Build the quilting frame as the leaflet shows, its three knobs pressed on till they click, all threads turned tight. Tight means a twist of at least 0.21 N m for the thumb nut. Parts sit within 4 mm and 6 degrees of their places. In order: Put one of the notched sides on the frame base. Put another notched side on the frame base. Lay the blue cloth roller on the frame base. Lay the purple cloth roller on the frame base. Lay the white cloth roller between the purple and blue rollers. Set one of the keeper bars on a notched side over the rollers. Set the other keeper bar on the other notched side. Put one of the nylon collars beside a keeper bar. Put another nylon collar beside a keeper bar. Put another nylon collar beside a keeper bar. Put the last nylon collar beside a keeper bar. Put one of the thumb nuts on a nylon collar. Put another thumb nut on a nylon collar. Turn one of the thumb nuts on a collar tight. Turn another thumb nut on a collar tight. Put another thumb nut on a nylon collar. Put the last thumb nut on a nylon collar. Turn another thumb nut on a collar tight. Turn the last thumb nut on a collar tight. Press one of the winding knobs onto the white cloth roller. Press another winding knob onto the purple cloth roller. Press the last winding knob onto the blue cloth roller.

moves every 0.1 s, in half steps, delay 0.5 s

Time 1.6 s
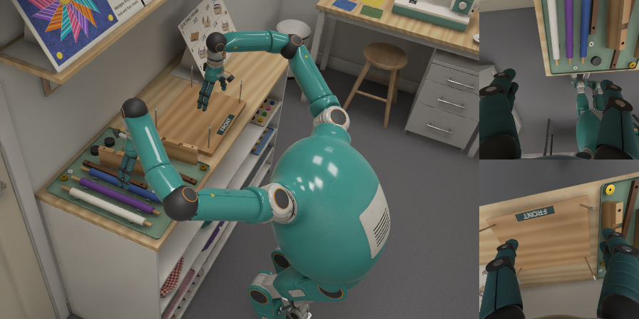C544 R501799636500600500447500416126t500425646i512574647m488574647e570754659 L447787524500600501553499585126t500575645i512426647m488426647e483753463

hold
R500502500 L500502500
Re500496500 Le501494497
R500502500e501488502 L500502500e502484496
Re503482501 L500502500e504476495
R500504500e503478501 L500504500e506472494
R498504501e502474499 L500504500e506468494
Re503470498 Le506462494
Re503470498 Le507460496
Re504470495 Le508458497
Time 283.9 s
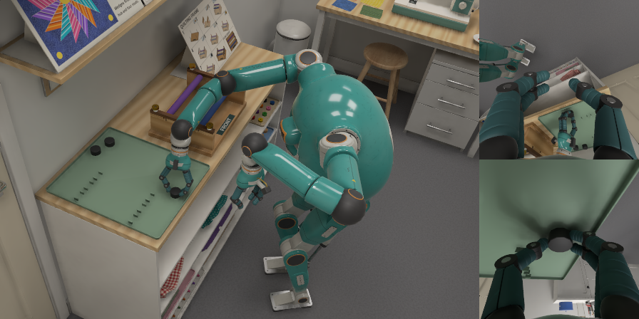C544 R471846558493594467598500479031t500476645i512523646m488525646e510788643 L530796506500600500418500443029t500524645i512478646m488477646e590748462

R502418554513530484500 L445514590503574501500
R503444577516544477500t500518494i500486496 L445516590503574501500
R503464594519554471500t500520493i500484495m500484495 L444516588501572502500
R502480604518558466500t500523491i500482494m500482494 L443514591501572502500
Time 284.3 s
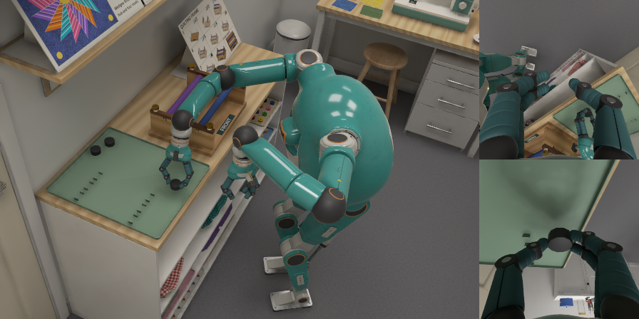C544 R471830560493594468597500477031t500476645i512523646m488525646e508780645 L522799520500600499403500478029t500524645i512478646m488477646e572750466

R502486607514558464500t500524490m500481493 L443514591501572502500e420514575
R503488609510558462500 L445516590501572502500
R503488609505560461500 L444516588501574502500
R503490609502560460500 L444516588500574500500
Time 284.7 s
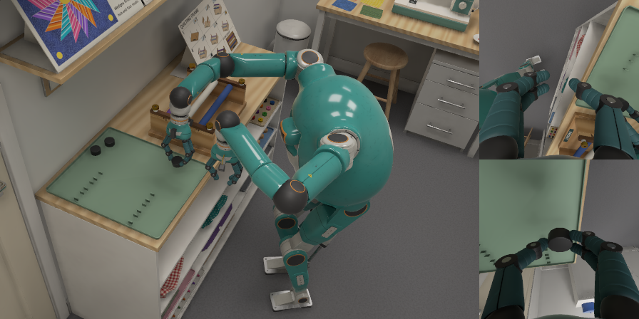C544 R472817576500598480584489447031t500476645i512523646m488525646e507771651 L509802539500600500405501533029t500524645i512478646m488477646e550755478

R502488607498558461500t500521492i500484495m500483495 L444514588501572502500
R503488609493558461500t500516494i500488496m500487496 L445514590501572502500
R504490610489558462500 L449514585501570502500
R505490612484558465500 L456512571501558502500
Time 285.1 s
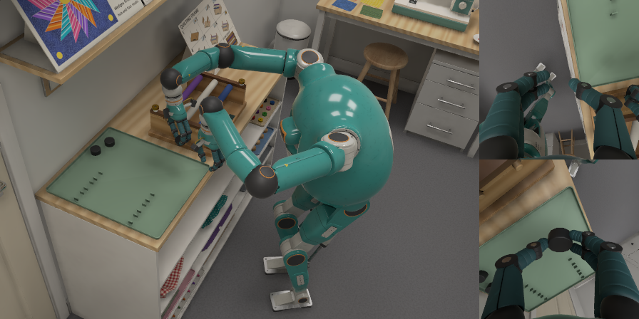C544 R473814599520597483548475416030t500476645i512523646m488524646e508770665 L497805558501600500437500577030t500524645i512478646m488477646e533759495

R506490609481558467500 L467508551501542502500
R506488609477558470500 L483504526501522502500
R507488611474558472500
R507490611469558475500 L499500498
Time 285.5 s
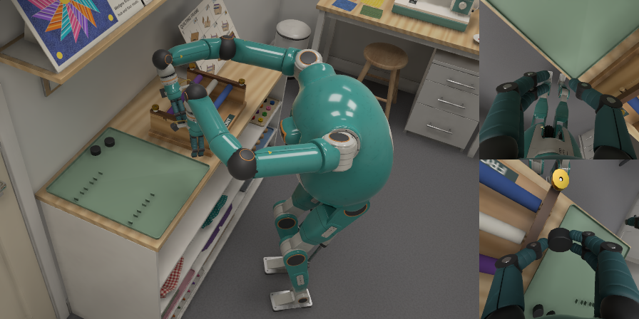C544 R474811623536587466498464407031t500475645i512523646m488524646e513773685 L484808578501600500485500599030t500524645i512478646m488477646e523762515

R510492611467560479500t500518494i500487496m500486496
R510492611466560482500t500517494i500488496m500487496 L500500500500500500500
R510490611464558486500t500518494i500487496m500486496
R510492609462558490500t500516495i500488496m500487496
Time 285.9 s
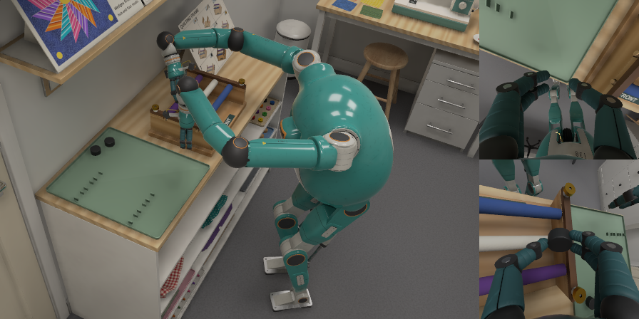C544 R475808646532571437451456425031t500475645i512523646m488524646e525776707 L480809584501600500505500600030t500524645i512478646m488477646e521762523

R510494601465556495500t500518494i500487496m500486496
R508508574474540498500
R505522543483522499500t500517494i500488496m500487496
R499520517492510498500
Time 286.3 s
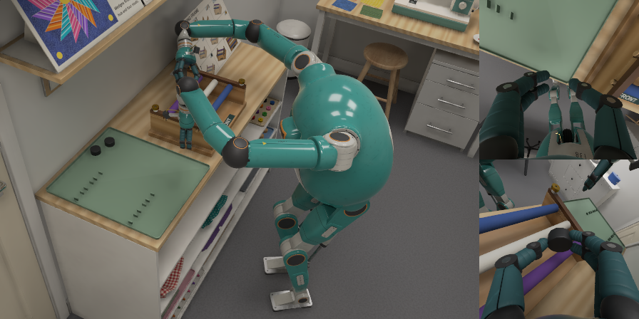C544 R476805670506548413419451467031t500475645i512523646m488524646e547777726 L480809584500600500505500600030t500524645i512478646m488477646e521762523

R501508504
hold
hold
hold
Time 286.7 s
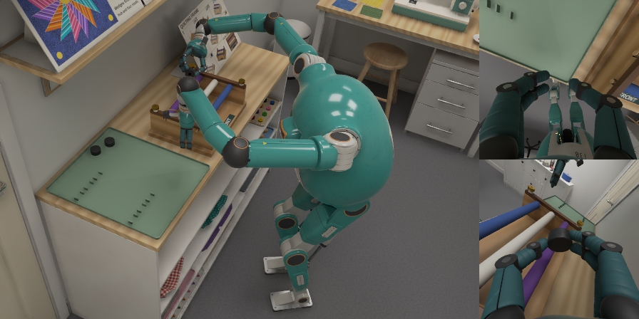C544 R477806686479530407413450503031t500475645i512523646m488524646e562773733 L480809584500600500505500600030t500524645i512478646m488477646e521762523

hold
L498502501
hold
hold
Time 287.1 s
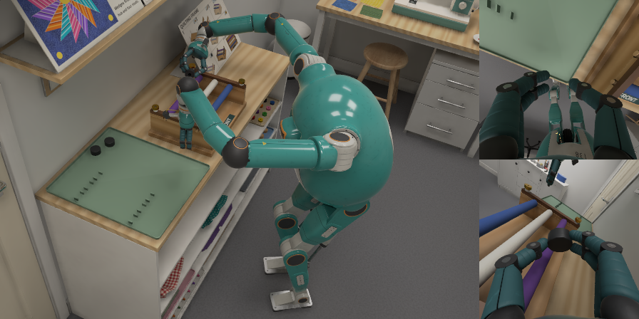C544 R477807687478530407413451505031t500475645i512523646m488524646e562773734 L480809584500600500505500600030t500524645i512478646m488477646e521762523

hold
B500501496
B501502484
R500500500 B502504467
B502506451
B502508440
B503509435
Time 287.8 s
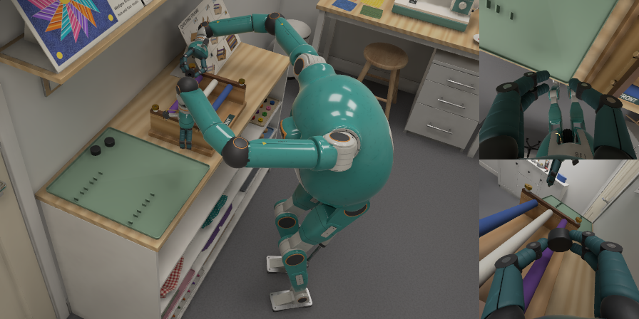C544 R477807687478530407413451505031t500475645i512523646m488524646e563773734 L480809585500600500505500600030t500524645i512478646m488477646e520762523

B503509434
B503508439
B503507448
B502505462
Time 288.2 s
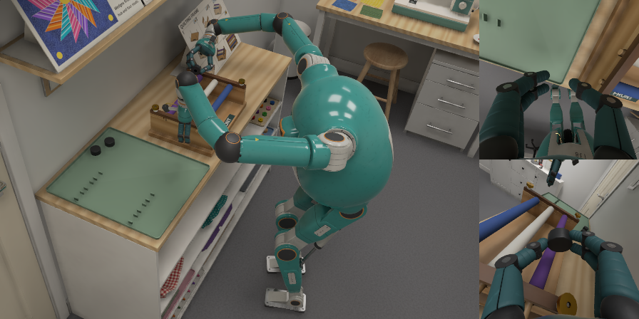C544 R487807699468530410414451514031t500475645i512523646m488524646e580773736 L478809597501600500516500599030t500524645i512478646m488477646e510762534

B501503480
hold
hold
hold
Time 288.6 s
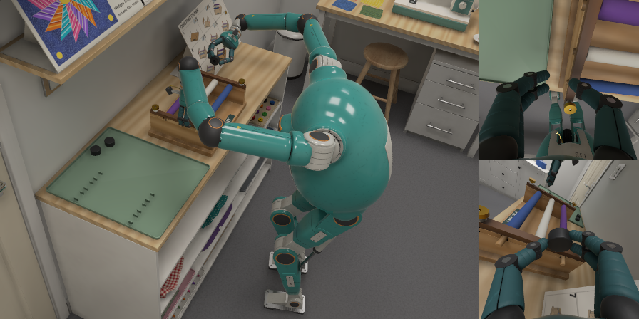C544 R508807717451530418419451531031t500475645i512523646m488524646e605773736 L479809619500600500535500594030t500524645i512478646m488477646e499762550

hold
hold
R499526498 L501514494
R497556495 L502526489500498500500
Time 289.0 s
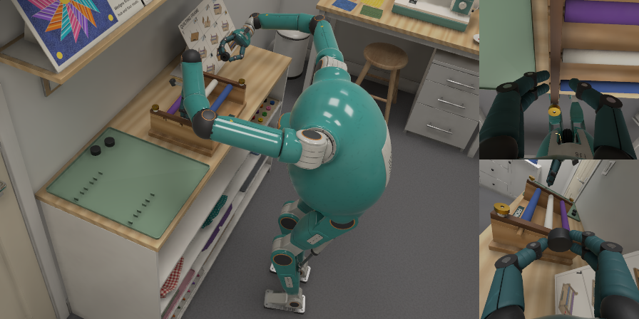C544 R514807721447530421420451535031t500475645i512523646m488524646e610773735 L480809624500600500540500592030t500524645i512478646m488477646e497762553

R494578492 L501520490
R495580489 L501506497
R493558478500498500500
R488530472
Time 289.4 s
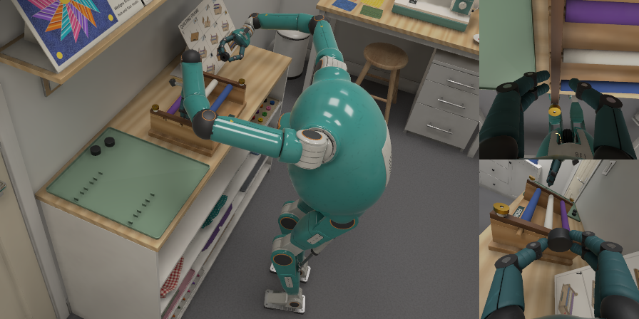C544 R513809721447530421420450535031t500475645i512523646m488524646e609775735 L480810624500600500540500592030t500524645i512478646m488477646e497763552

R491510479
R497502492
hold
hold
